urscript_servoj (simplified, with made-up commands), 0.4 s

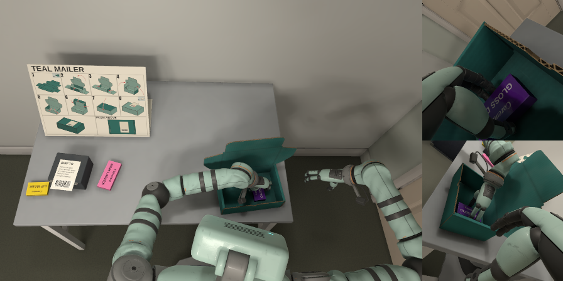R joints 19 92 0 107 148 -80 -31, 442 -350 941, 3 8 -100, 34 94 8, 70, tips 12 -2 104, 17 81 105, 3 81 105. L joints 76 13 -61 85 76 -71 19, 465 -167 800, 8 0 -100, -18 98 -1, 44, tips 14 -11 105, 18 -68 106, 3 -68 106. Torso joints 170. Base. Camera 31 90 1974, 48 -5 -88, 2 -100 7
right: servoj([0.3242, 1.5993, 0.0076, 1.8594, 2.5844, -1.3998, -0.5344])
right: rq_move(33)
right: set_thumb([0.012, -0.002, 0.104])
right: set_index([0.017, 0.081, 0.105])
right: set_middle([0.003, 0.081, 0.105])
left: servoj([1.3194, 0.2236, -1.0700, 1.4806, 1.3289, -1.2375, 0.3261])
left: rq_move(115)
left: set_thumb([0.014, -0.011, 0.105])
left: set_index([0.018, -0.068, 0.106])
left: set_middle([0.003, -0.068, 0.106])
set_torso([0.170])
set_base([0.000, 0.000, 0.0000])

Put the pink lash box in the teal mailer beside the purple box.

right: rq_move(34)
left: rq_move(89)
left: set_thumb([0.013, -0.007, 0.105])
left: set_index([0.017, -0.072, 0.106])
left: set_middle([0.004, -0.072, 0.106])
set_base([0.000, 0.000, 0.0004])
